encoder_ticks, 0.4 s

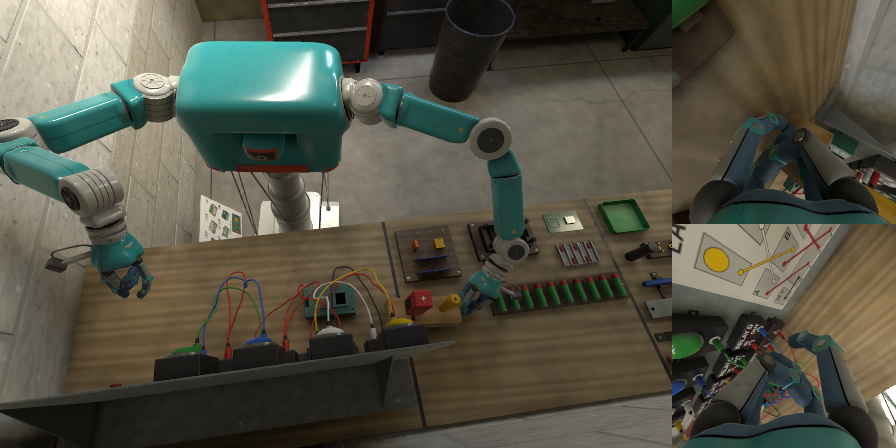R joints 100 63 -66 103 -101 83 67, 553 -203 1188, 61 4 -79, -79 8 -60, 0, tips 0 22 80, 15 0 123, 0 -8 98, -15 0 123. L joints 68 85 -111 68 17 37 -54, 529 561 887, 66 -43 -62, 74 49 46, 0, tips 0 -22 80, 6 0 123, 0 8 98, -6 0 123. Torso joints 442. Base. Camera 712 187 1860, -42 1 -91, 0 100 1
3183,2760,1299,3216,904,2994,2813,0,0,22,80,15,0,123,0,-8,98,-15,0,123,2825,3020,788,2827,2243,2474,1438,0,0,-22,80,6,0,123,0,8,98,-6,0,123,442,0,0,2048

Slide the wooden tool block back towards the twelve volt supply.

3183,2760,1299,3216,904,2994,2813,0,0,24,85,15,0,122,0,-16,87,-15,0,123,2828,3022,788,2835,2241,2468,1440,0,0,-23,85,6,0,122,0,16,87,-6,0,122,442,0,0,2048
